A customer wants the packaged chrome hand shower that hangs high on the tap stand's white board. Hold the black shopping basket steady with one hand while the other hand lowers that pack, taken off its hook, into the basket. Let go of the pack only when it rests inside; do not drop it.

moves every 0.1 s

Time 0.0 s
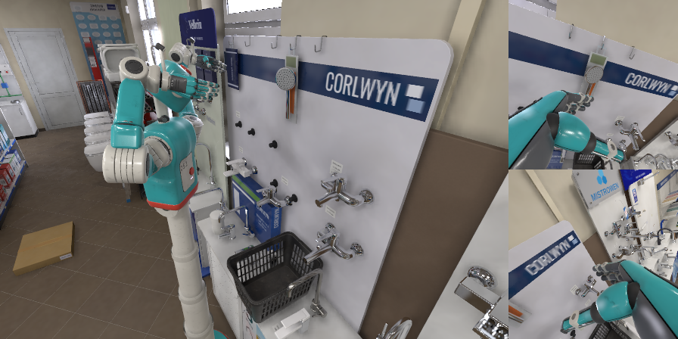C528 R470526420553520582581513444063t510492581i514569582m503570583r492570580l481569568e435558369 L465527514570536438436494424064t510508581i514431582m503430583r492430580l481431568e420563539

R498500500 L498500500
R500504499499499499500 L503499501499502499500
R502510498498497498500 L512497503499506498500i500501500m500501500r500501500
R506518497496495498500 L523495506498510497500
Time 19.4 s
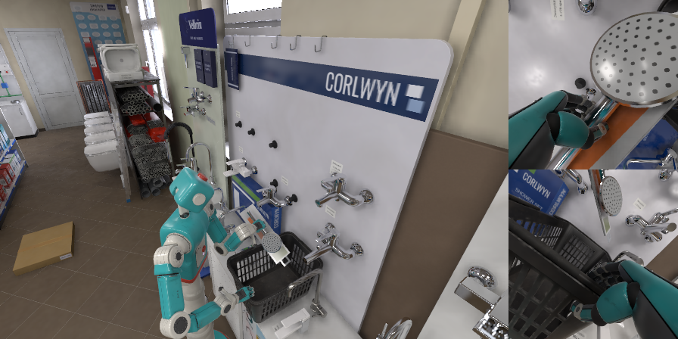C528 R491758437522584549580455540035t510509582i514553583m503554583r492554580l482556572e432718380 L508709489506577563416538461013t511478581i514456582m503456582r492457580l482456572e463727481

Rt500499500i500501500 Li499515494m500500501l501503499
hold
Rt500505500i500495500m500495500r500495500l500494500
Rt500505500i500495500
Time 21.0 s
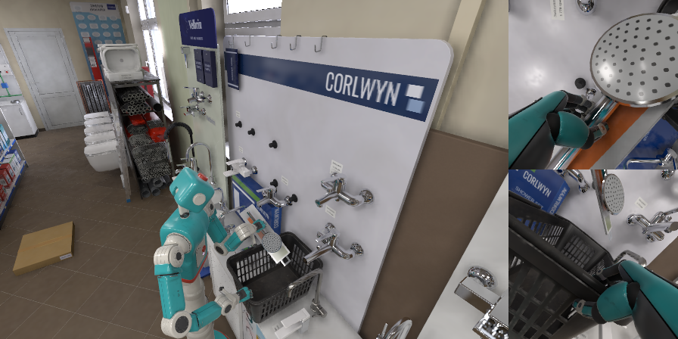C528 R492759437522584549580455540013t510512582i514536583m503535583r492535581l482539572e433718380 L509709489506577563416538461013t511478581i514456582m503456582r492457580l482456572e463727481

Rt502520494i499489496m500497497r500497498l500499500
Rt502524492i499486494m500495497r501494497l500499500
hold
Ri498486494m500494498r501495498l500499500
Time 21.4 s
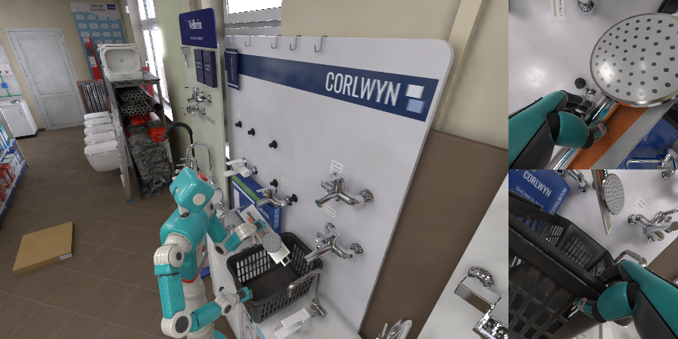C528 R492759437522584549580455540009t509515582i513534583m502535582r491534581l482538572e433718380 L508709489506577563416538461013t511478581i514456582m503456582r492457580l482456572e463727481

Rt503523492r501495497l500499500 Lt500477488r500504499
Rm501495498r501494497
hold
Rm501497498r501496498l500498500
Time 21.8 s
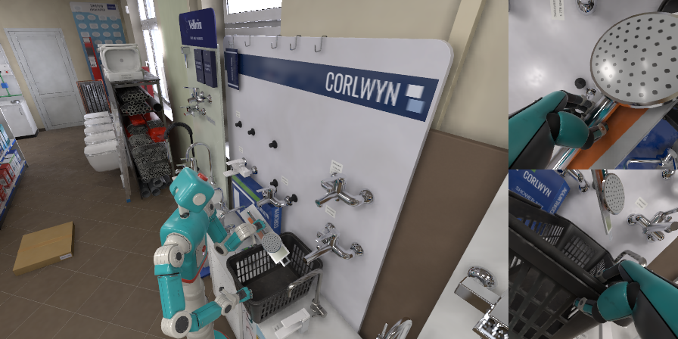C528 R492759437522584549580455540010t509515582i514534583m503534582r491533581l482537572e433718380 L509709489506577563416538461013t510478581i514456582m503456582r492457580l482455572e463727481

L500505500499500501500
L502516500498500504500
L504528500498500507500
L506538499497499508500
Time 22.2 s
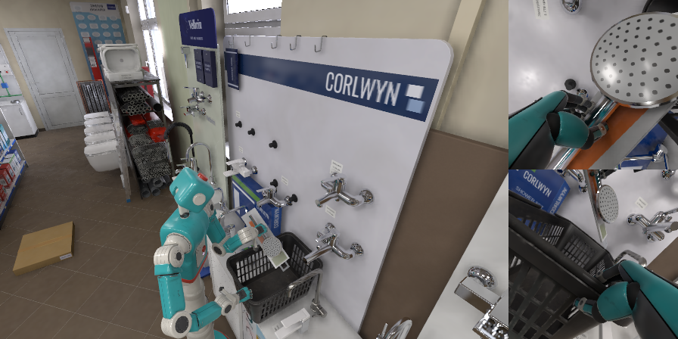C528 R492759437522584549580456540010t509515582i514534583m503534582r491534581l481536573e433718380 L510716489501579562414533460013t510478581i514456582m503456582r492457580l482455572e460729482

L508543499497499509500
L508545498496499510500e496502506
L507546498496499510500e501500508
L507546498496499510500e502500504
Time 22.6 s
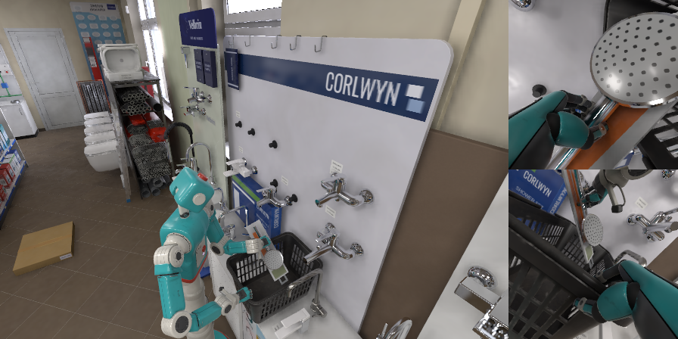C528 R492759437522584549580456541010t509514582i514534583m503534582r491534581l481536573e433718380 L513735488489581558411518458013t510478581i514456582m503456582r492457580l482455572e457730484

L506545498496499510500
L506545497496499510500
L505543497496499509500
L504538497497500508500e512495499
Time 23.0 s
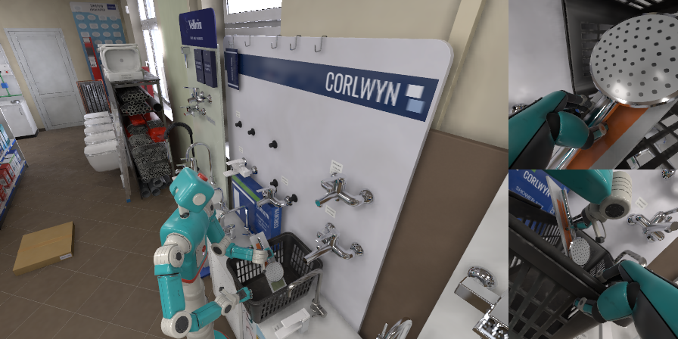C528 R492759437522584549580456540010t509514582i514534583m503534582r491534581l481536573e433718380 L516757486475581553410501456013t510478581i514456582m503456582r492457580l482455572e459729482

L503531497498500506500e514494501
L503526497498500503500
Ri498488494m500498499r501495498l500498499 L502523496498500501500
L502520496499500501500
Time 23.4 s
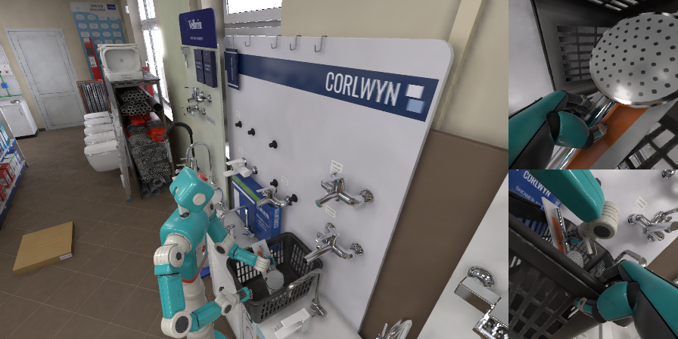C528 R492759437522584549580456540010t510514582i515534583m503534582r491533581l481536572e433718380 L517767485471581551410496456013t510478581i514456582m503456582r492457580l482455572e463727482

L501514497
hold
L499500500
Ri496489495r501494497l501498500 Lr501505498l499502500
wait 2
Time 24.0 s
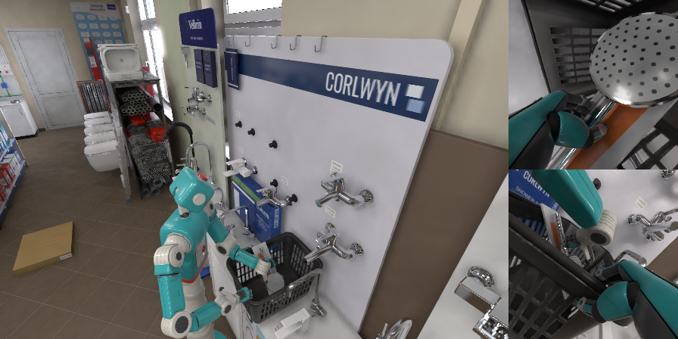C528 R492759437522584549580455540009t510515582i516534583m503534582r491533581l482536572e433718380 L518771484470581551411495456013t510478581i514456582m503456582r492457580l481455572e465726480

Ll501503499
Ri497488494r502493497
L500499500
hold
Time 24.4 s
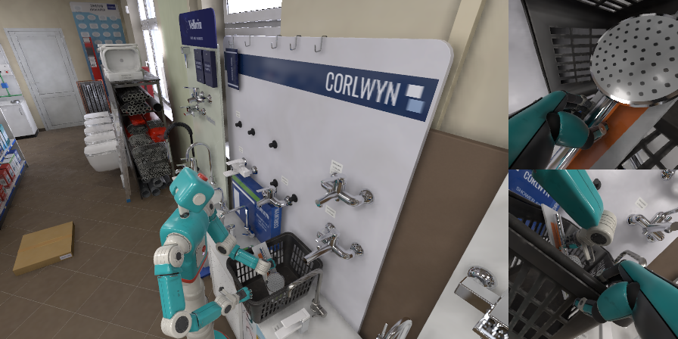C528 R492759437522584549580455541009t509514582i513533583m502534582r490533581l481536573e433718380 L518771484470581551411495456013t510478581i514456582m503456582r493457580l482456572e465726480

Rt503524491i499490496m500498500r503492496l501497499
hold
hold
Ri495487494m500499499l500498499
L498500501
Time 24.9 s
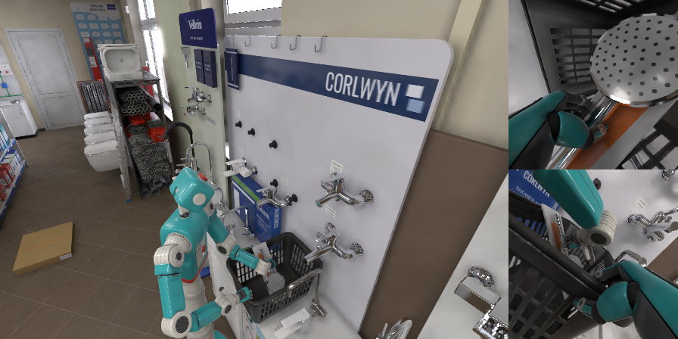C528 R492759437522584549580455541010t510514582i518533583m502533583r491532581l482535572e433718380 L518771483470581551411495456013t510478581i514456582m503456582r493457580l482456572e465726480

L498503500
Ri497488495 L499504500
L499504500
L499504501
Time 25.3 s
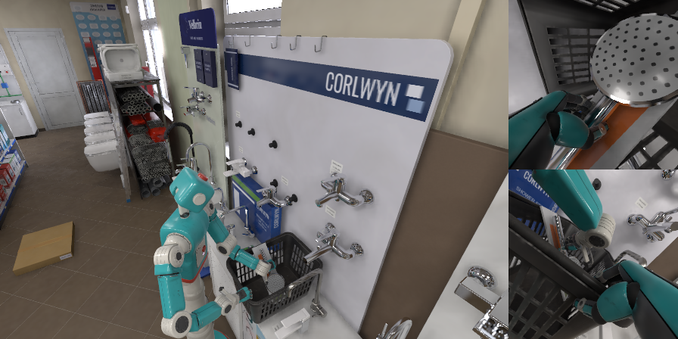C528 R492759437522584549580455541010t510514582i515534583m502534582r491532581l481535572e433718380 L518773483470581551411495456013t510478581i514456582m503456582r493457580l482456572e466725479

L499504501
L499503500
L498504500e506497502
L498505501e507497502
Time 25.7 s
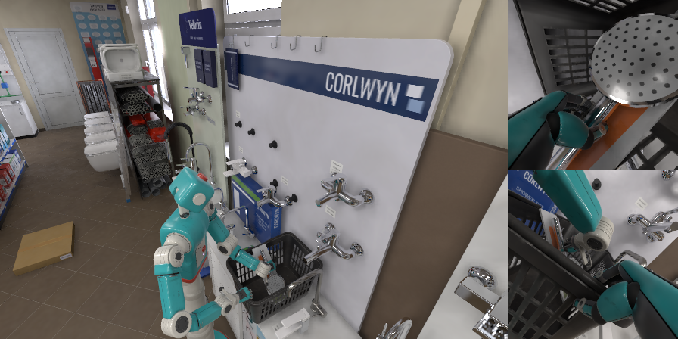C528 R492759437522584549580455541010t510514582i515533583m502534582r491532581l481535572e433718380 L518775483471581551410495456012t510478581i514456582m503456581r493457580l481456572e467724479

R499499501 L498498502e500499498
L498497503e497501497
hold
Ri498489495m501500500r502492495
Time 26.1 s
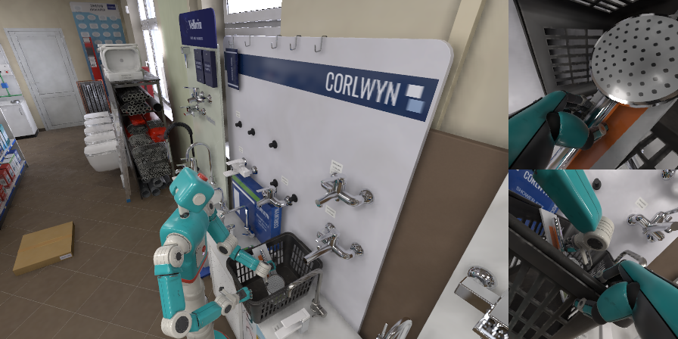C528 R492759437522584549580455541010t510514582i515533583m502534582r491532581l481535572e433718380 L518775483470581551410495456013t510478581i514456582m503456581r493457580l481456572e467725479

hold
Lm500499502r500504499l501502500
Rm500496497r504490495
hold
L498500501t500486495i500509497m500500501r500502499l500501500
Lt500499500i500501500m500501500r500501500l500500499
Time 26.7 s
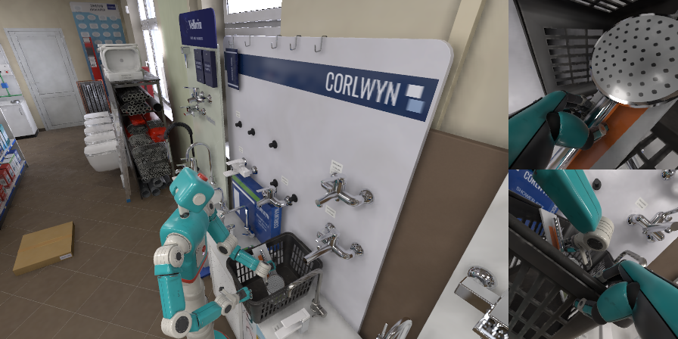C528 R492759437522584549580455541009t510514582i515533583m503533581r491531581l481535572e433718380 L518775483470581551410495456013t510479581i514456582m503456581r492457580l482456572e467725479

Rm500498499 Lt500502500i500498500m500498500r500498500l500498500
Lt500504500i500496500m500496500r500496500l500496500
Lt500509500i500493500m500492500r500493500l500491500
Lt499511500i500493500m500490501r500492500l500493500
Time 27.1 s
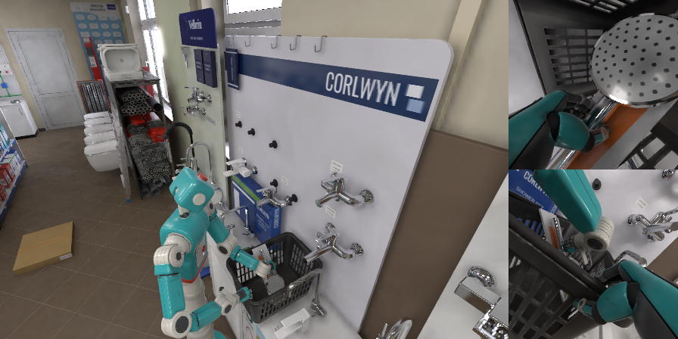C528 R492759437522584549580455541009t510514582i515533583m503533581r491531581l481535572e433718380 L518775483470581551411495456024t510484581i514450582m503451581r492452580l481449572e467725479

Lt499512500i500497500m500490501l500495500
Lt499510500m499492501
L500496500t500511500i500497500m499490501r500496500l501498500
L503489494t500509500m499491501e508495500
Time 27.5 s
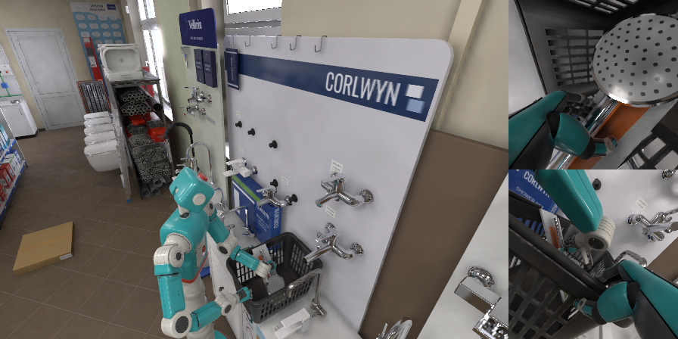C528 R492759438522584549580455541009t510514582i515533583m503533581r491531581l481535572e433718380 L519774482470581551411495456044t509497581i514446582m502440583r492446580l482445572e467725479

L506481488500501499500t500503500i500495500m500493500r500495500l501496500e509494500
L507475485500503498500t500498501m500502500e507496500
Rt501515497i499494498m500499500r502495497l501499500 L506469482499506496500t500498501i500497500r500497500l499496500e504498500
Rt500501500i500499500m500499500r500499500l500499500 L506463479499509494500m500504500e501499500
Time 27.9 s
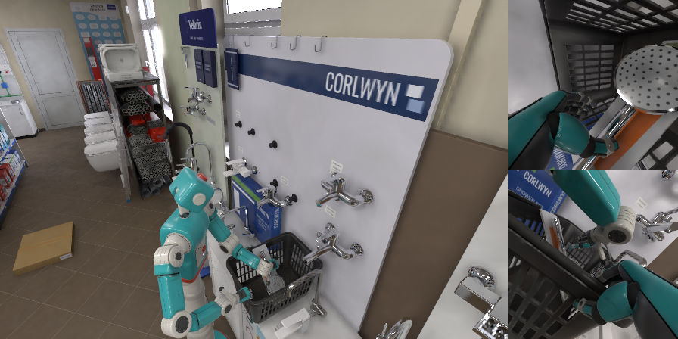C528 R492759437522584549580455541011t510513582i515534583m502533582r491532581l481535572e433718380 L522762475477582552408499461047t509497582i514442582m502440583r492442580l482440572e469724480

Rt500498500i500502500m500502500r500502500l499502500 L506459476499512493500t501501500i500498500m500501500r500498500l499497499
Rt500497499i500504500m500504499r499505500l500504500 L506456475499513493500i500498500
Rt500493499i500511499m500513500r500511499l500510500 L504455478499513493500t500502500i500497500m500498500r500497500l500497499
Rt501482499i501529498m500524501r499525500l500519501 L501455483499512494500t500502500l500497499
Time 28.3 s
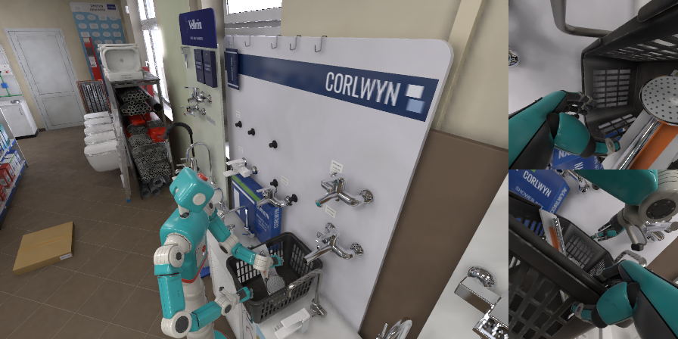C528 R492759437522584549580455540024t510507581i515540584m502542582r490540581l481542573e433718380 L525744465495584554403508479050t510499582i514439583m502439583r492439580l482439571e469723479

Rt500488500i499525497l499519500 L497460491500509496500t500503500i500497500m500497500r500497500l500496499
Rt500497500i499515498r501515499l500515498 L494469500500506498500
R498496499i499503500m500506500r502507499l501508498 L493481505500503499500
R496488495 L495492505
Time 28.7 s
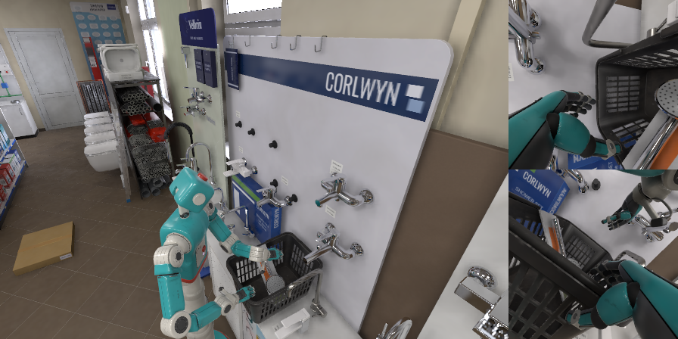C528 R491758437522584549580455540050t510500582i514561582m502559582r491559580l481560572e432718380 L523733465502584554401511487054t510501582i514437583m502437583r492437580l482437571e470723480

R494480490i500501501m500503500r501503500l501503499
R493476488 L499499501
R493472488t500499500i499502500m500502500r500502500l500502499
R493467489
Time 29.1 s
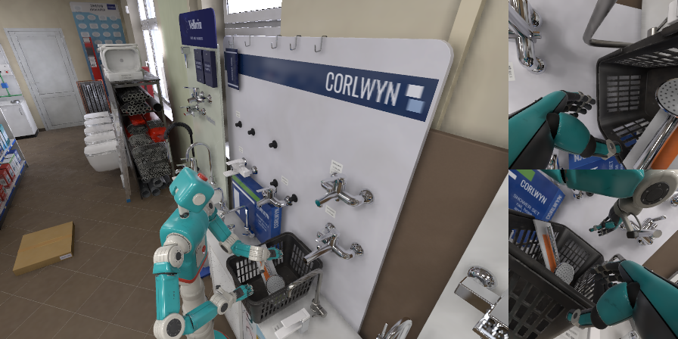C528 R489747431522584549580455540052t510500582i514562583m502562583r492562580l482562571e429712374 L523733465502584554401511487055t510501582i514437583m502437583r492437580l482437571e470723480

R494466491t500498500m500501500r500502500
R495472493r500501500
R496482496
R497491499
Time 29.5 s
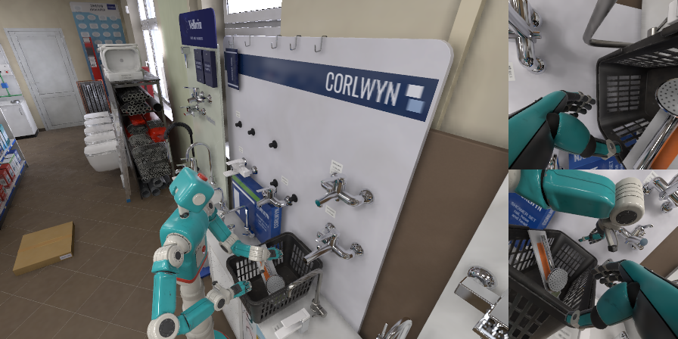C528 R487737428522584549580456540054t509499582i513563583m502563583r492563580l482562571e427705369 L523733465502584554401511487055t510501582i514437583m502437583r492437580l482437571e470723480

hold
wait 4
R500500502
hold
R499499502
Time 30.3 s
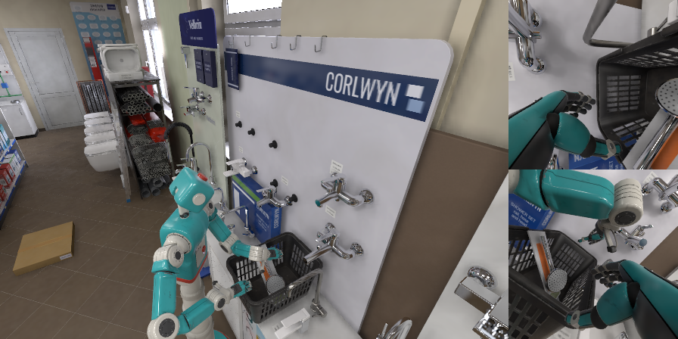C528 R488737428522584549580455540054t509499582i513563583m502563583r492563580l482562571e428704368 L523733465502584554401511487055t510501582i514437583m502437583r492437580l482437571e470723480

hold
hold
hold
hold
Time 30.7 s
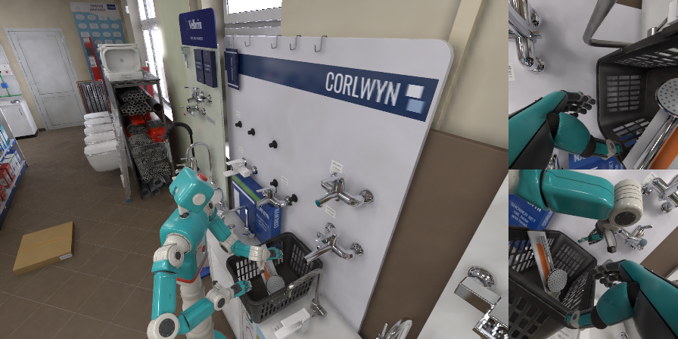C528 R488737428522584549580455540054t509499582i513563583m502563583r492563580l482562571e427704368 L523733465502584554401511487055t510501582i514437583m502437583r492437580l482437571e470723480

hold
hold
hold
hold
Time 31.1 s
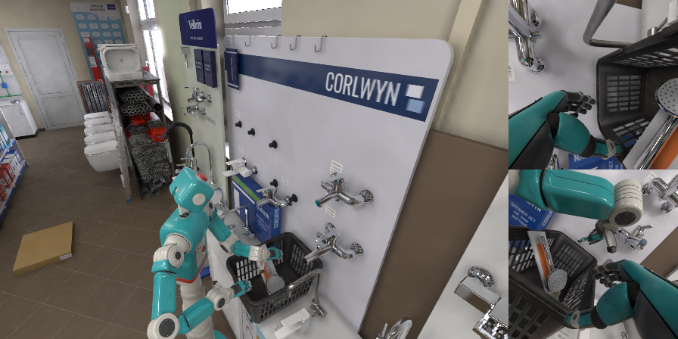C528 R488737428522584549580455540054t509499582i513563583m502563583r492563580l482562571e427704368 L523733465502584554401511487055t510501582i514437583m502437583r492437580l482437571e470723480

done
